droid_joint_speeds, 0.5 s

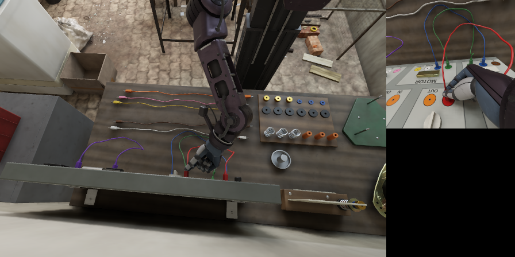R joints 93 35 -121 66 57 -55 -75, 672 -344 215, 67 -72 -20, 0 26 -97, 0, tips 14 34 105, 14 47 106, 6 37 55, -9 35 50, -19 34 45. Torso joints 790. Base. Camera 751 -313 739, -36 -6 -93, -9 100 -3

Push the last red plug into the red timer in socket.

[0.05, 0.05, -0.01, 0.22, -0.08, -0.11, 0.14, 0.91, -0.003, -0.039, 0.005, -0.005, 0.031, 0.004, 0.000, 0.000, 0.008, 0.000, 0.000, 0.007, 0.002, -0.004, 0.006, 0.000, 0.000, 0.000, -0.002]
